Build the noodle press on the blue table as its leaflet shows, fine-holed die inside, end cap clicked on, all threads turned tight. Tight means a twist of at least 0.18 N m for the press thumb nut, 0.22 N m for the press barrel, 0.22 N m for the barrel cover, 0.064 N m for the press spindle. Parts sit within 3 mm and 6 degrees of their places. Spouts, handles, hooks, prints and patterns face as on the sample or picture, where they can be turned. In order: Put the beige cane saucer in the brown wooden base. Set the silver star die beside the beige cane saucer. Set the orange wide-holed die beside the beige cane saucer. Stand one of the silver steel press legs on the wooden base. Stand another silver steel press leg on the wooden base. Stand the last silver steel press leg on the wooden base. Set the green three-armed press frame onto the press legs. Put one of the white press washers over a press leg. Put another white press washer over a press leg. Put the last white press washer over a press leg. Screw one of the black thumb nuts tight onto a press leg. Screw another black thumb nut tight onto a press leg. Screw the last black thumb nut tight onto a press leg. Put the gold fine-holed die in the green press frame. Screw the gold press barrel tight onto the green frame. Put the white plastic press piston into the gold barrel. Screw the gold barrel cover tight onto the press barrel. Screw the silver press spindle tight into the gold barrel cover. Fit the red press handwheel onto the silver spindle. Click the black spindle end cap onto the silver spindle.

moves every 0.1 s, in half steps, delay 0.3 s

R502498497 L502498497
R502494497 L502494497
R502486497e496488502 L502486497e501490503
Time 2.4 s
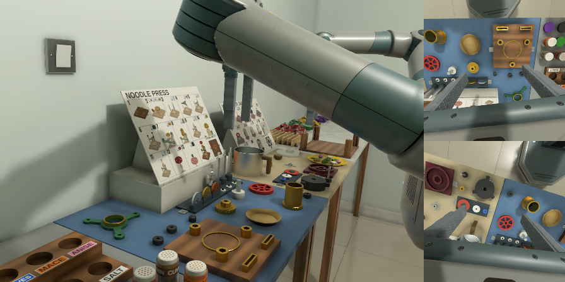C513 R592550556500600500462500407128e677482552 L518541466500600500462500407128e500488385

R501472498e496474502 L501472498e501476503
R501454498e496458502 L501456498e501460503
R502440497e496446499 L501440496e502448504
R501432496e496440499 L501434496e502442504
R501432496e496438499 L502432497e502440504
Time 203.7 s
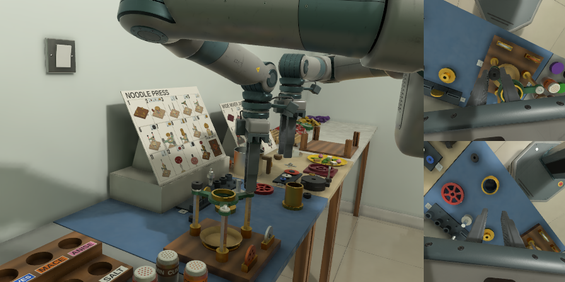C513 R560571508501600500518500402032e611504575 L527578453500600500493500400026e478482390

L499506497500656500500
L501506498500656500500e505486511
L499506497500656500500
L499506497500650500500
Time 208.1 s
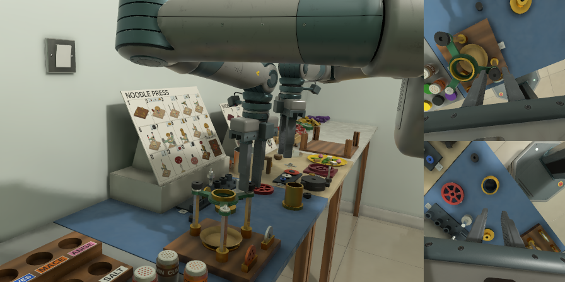C513 R560571508501600500518500402032e611504575 L527578453500600500564500577036e477492387

L501498496500396500500
L501498498500438500500
hold
L501498498500492500464
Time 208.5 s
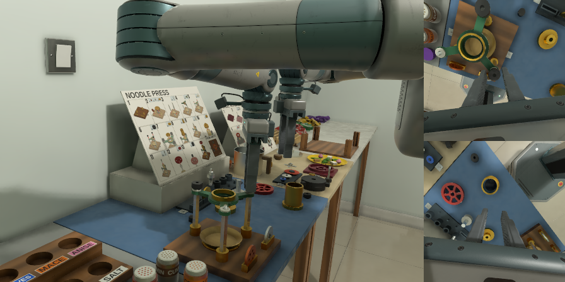C513 R560571508501600500518500402032e611504575 L527578453500600500501500600036e477496386

hold
hold
hold
L502498497502502501500
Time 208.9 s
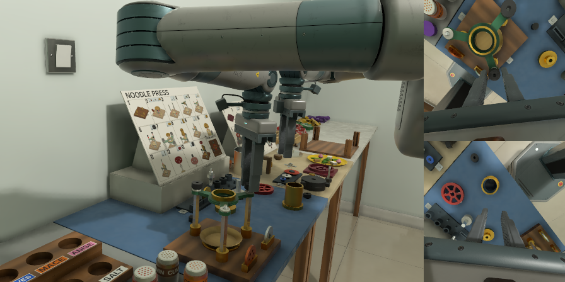C513 R560571508501600500518500402032e611504575 L527578453500600500466500594026e477497386

L502502497502516501500
L502506497500536500500
L501506498500574500500
L501506498500610500500e499486502
L501506498500638500500
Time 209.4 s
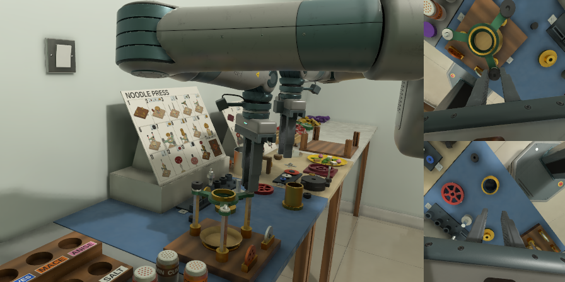C513 R560571508501600500518500402032e611504575 L527578452500600500469500595026e477497386

L501506498500650500500
L501506498500654500500e499478504
L502506497500656500500
L501506496500656500500
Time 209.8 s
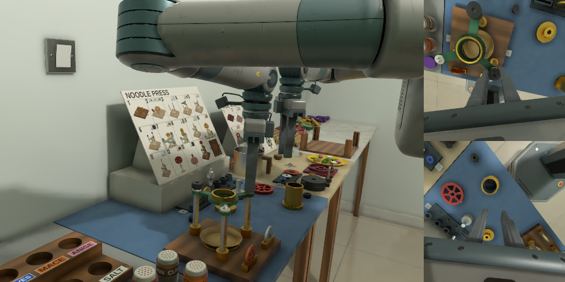C513 R560571508501600500518500402032e611504575 L527578453500600500523500597026e477494386

L502506497500656500500e501484506
L501506496500656500500
L501506498500658500500e502478508
L499506497500658500500
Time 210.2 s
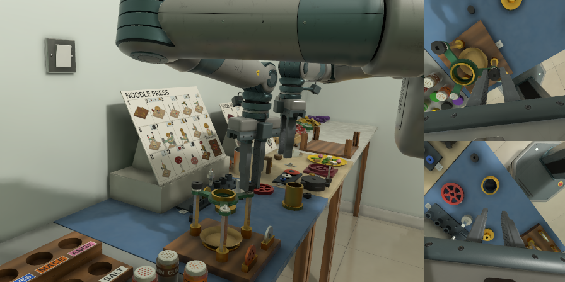C513 R560571508501600500518500402032e611504575 L527578453500600500587500550026e477491387

L502506497500658500500
L501506496500656500500
L499506497500656500500e503484507
L499506497500656500500
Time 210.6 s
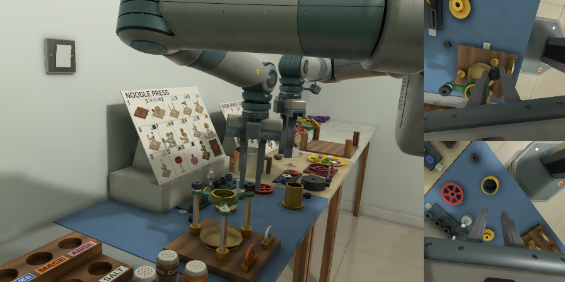C513 R560571508501600500518500402032e611503575 L527578453500600500595500470026e478487388

L499506497500656500500e503482507
L499506497502656501500
L499506497502658501500e503482507
L501506498502658501500
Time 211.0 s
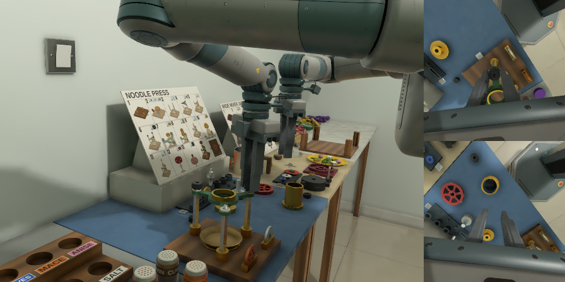C513 R560571508501600500518500402032e611504575 L527578453500600500543500410026e478484389

L501506498500658500500
L501506498500656500500e505482511
L501506498500656500500
L501506498500656500500
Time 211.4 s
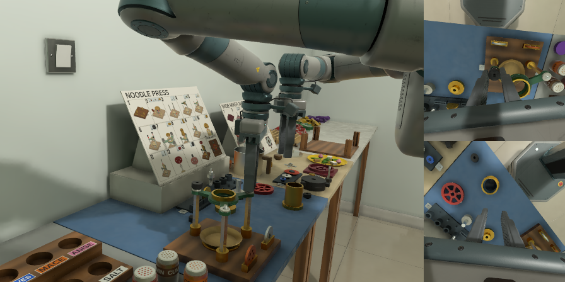C513 R560571508500600500518500402032e611503575 L527578452500600500463500407026e478481390

L501506498500656500500e503488509
L501506498500656500500
L501506498502650501500
L502506497502612501500
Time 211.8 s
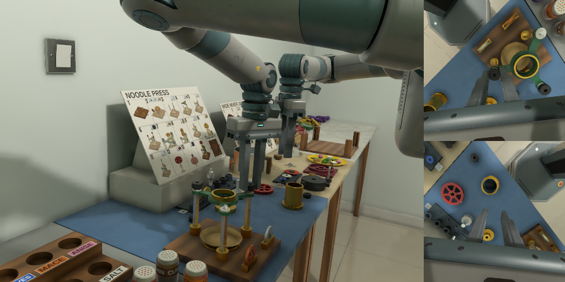C513 R560571508501600500518500402032e611504575 L527579453500600500407500464026e479478391

hold
hold
L501506498500512500500
hold
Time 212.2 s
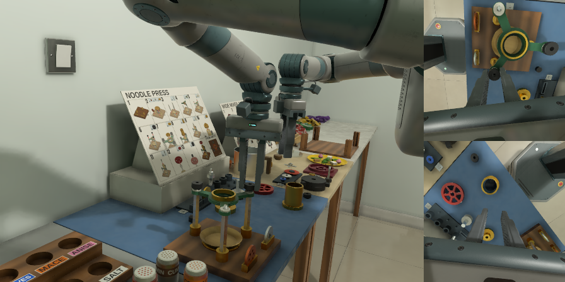C513 R560571508501600500518500402032e611503575 L527579453500600500406500535026e479476392

L501506498500502500500
hold
L499506497500500500510
hold
